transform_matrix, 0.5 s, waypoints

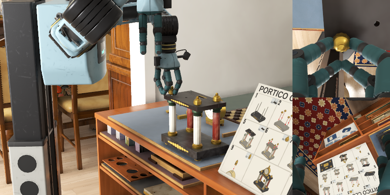R 268 -232 424, 0 0 -100, 0 100 0, 112, tips 19 -66 131, 19 66 131, -19 66 131, -19 -66 131. L 320 154 210, 0 0 -100, 52 -86 0, 18, tips 18 17 130, 19 -17 131, -19 -5 127, -19 6 127. Base. Camera 276 -1463 603, -2 97 -25, 100 1 -2
right matrix: -1.000 0.000 -0.002 0.268 0.000 1.000 0.000 -0.232 0.002 0.000 -1.000 0.424; gripper: 0.112; thumb: 0.019 -0.066 0.131; index: 0.019 0.066 0.131; middle: -0.019 0.066 0.131; ring: -0.019 -0.066 0.131
left matrix: 0.855 0.518 0.002 0.320 0.518 -0.855 0.002 0.154 0.002 -0.001 -1.000 0.210; gripper: 0.018; thumb: 0.018 0.017 0.130; index: 0.019 -0.017 0.131; middle: -0.019 -0.005 0.127; ring: -0.019 0.006 0.127
base: 0.000 0.000 0.000

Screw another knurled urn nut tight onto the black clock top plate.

right matrix: -1.000 0.000 -0.002 0.268 0.000 1.000 0.000 -0.231 0.002 0.000 -1.000 0.424
left matrix: 0.822 -0.569 0.001 0.321 -0.569 -0.822 0.000 0.174 0.001 0.000 -1.000 0.210; gripper: 0.002; thumb: 0.018 0.001 0.124; index: 0.019 0.009 0.118; middle: -0.019 0.008 0.120; ring: -0.019 -0.007 0.120
